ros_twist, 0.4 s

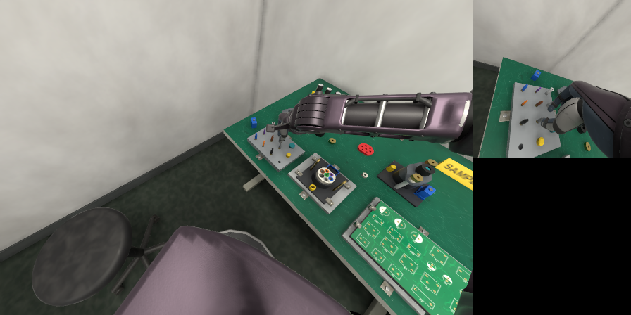R 471 83 863, 0 0 -100, 87 49 0, 7, tips 13 25 105, 13 53 106, 5 37 62, -8 34 56, -18 33 50. Base. Camera 111 34 1255, 47 28 -84, 51 -86 0

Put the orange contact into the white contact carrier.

twist: {linear: {x: 0.011, y: 0.100, z: -0.110}, angular: {x: 0.00, y: 0.00, z: -0.09}}
gripper: {position: 0.007}
thumb: {thumb_x: 0.000, thumb_y: 0.000, thumb_z: 0.000}
index: {index_x: 0.000, index_y: 0.000, index_z: 0.000}
middle: {middle_x: 0.000, middle_y: 0.000, middle_z: 0.000}
ring: {ring_x: 0.000, ring_y: 0.000, ring_z: 0.000}
little: {little_x: 0.000, little_y: 0.000, little_z: 0.000}
cmd_vel: {linear: {x: 0.000, y: 0.000}, angular: {z: 0.000}}
